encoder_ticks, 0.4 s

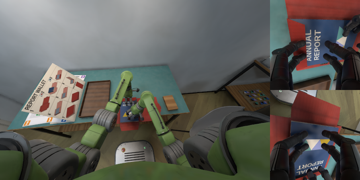R joints -18 -39 65 78 69 -125 -37, 346 -2 40, -10 41 -91, -22 88 42, 31, tips 18 -23 146, 18 24 146, -18 24 146, -18 -24 147. L joints -22 6 59 33 63 -145 81, 470 15 49, -26 0 -97, -97 1 26, 43, tips 19 30 146, 18 -29 146, -18 -30 146, -18 30 147. Torso joints 690. Base. Head -5 55. Camera 102 -6 746, 57 -5 -82, -9 -100 0
1845,1602,2790,2933,2835,622,1628,31,18,-23,146,18,24,146,-18,24,146,-18,-24,147,1797,2112,2715,2426,2769,400,2965,43,19,30,146,18,-29,146,-18,-30,146,-18,30,147,690,0,0,2048,1991,2673

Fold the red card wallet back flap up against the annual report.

1858,1587,2827,2929,2867,578,1647,64,18,-49,147,18,36,146,-18,35,146,-18,-48,147,1820,2201,2721,2343,2794,363,2975,47,19,31,147,18,-33,147,-18,-31,147,-18,31,147,690,0,0,2048,1990,2673
